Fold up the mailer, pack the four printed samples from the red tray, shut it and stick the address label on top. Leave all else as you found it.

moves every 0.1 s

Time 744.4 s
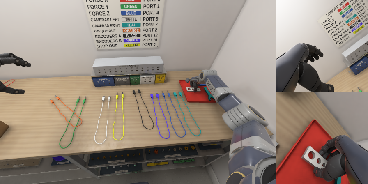C544 R608639407521598500501499600033t515522625i521570625m504569626r488564622l472566609e595582303 L402553326506576564493565424079t515501624i521406626m504406625r487406622l473406607e380566205 E495544

Ri500495499m500497499
Rt501514497i500492499m500494499r500498500l500498500
Rt501513497m500493498
R500500499
hold
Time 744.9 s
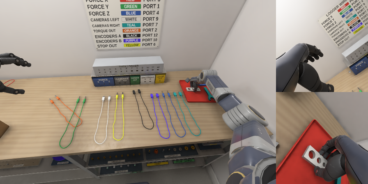C544 R608639407521598500501500600031t515524624i521570625m504570625r488564622l472566609e595582303 L402552326506576564493565424079t515501624i521406626m504406625r487406622l473406607e380566205 E495544

hold
R500497498
R500489498
R500479499
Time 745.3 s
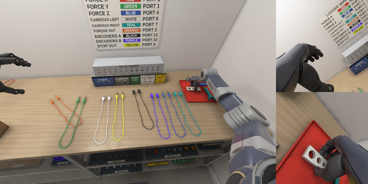C544 R608636407521598500501500600031t515524624i521571625m504570625r488564622l472566609e595581303 L402552326506576564493564424079t515501624i521406626m504406625r487406622l473406607e380566205 E495544

R496467497
R491459493
R483453489
R476451485e513484494
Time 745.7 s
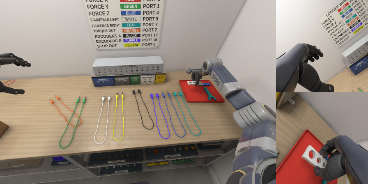C544 R602618404521598500501499600031t515524624i521571625m504570625r488564622l472566609e600577300 L402552325505576564493565424079t515501624i521406626m504406625r487406622l473406607e380566205 E495544

R467460481500499500500e512487493
R458475476499498500500e509495492
R450489471499497501500e506503493
R445497468499497501500e503508494
